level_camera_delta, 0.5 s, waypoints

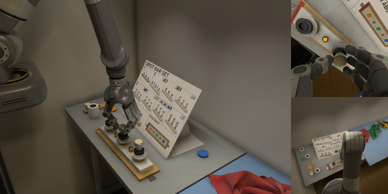R -102 544 848, 3 100 -1, 95 -3 -31, 32, tips 0 -27 176, 30 21 177, 0 28 179, -30 21 177. Camera 664, -1 45 90, 100 2 0

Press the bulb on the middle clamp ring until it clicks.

R500500500500500500511t500493500i500510501m500504500r500510501
